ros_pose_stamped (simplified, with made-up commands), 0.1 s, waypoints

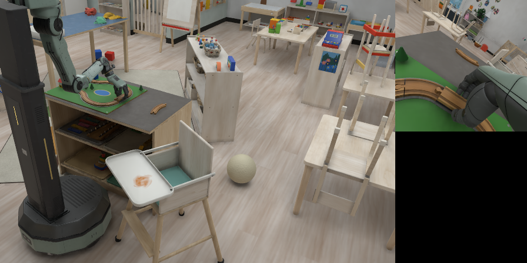R 578 48 39, 6 2 -100, 18 -98 -1, 35, tips 19 28 149, 31 83 150, 8 83 150, -13 52 67. Base. Camera -897 -1673 1095, 70 49 -51, 60 -79 7
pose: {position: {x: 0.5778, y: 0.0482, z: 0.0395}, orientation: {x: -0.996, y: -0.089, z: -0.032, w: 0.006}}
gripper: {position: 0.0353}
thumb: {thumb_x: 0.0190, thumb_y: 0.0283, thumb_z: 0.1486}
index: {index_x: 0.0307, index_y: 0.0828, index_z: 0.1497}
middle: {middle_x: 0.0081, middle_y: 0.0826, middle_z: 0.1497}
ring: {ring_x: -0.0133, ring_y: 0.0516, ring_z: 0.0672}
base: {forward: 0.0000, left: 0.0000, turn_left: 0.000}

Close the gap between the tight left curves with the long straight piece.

pose: {position: {x: 0.5785, y: 0.0472, z: 0.0373}, orientation: {x: -0.996, y: -0.089, z: -0.031, w: 0.005}}
gripper: {position: 0.0204}
thumb: {thumb_x: 0.0199, thumb_y: 0.0425, thumb_z: 0.1457}
index: {index_x: 0.0296, index_y: 0.0772, index_z: 0.1483}
middle: {middle_x: 0.0080, middle_y: 0.0762, middle_z: 0.1478}
ring: {ring_x: -0.0133, ring_y: 0.0517, ring_z: 0.0671}
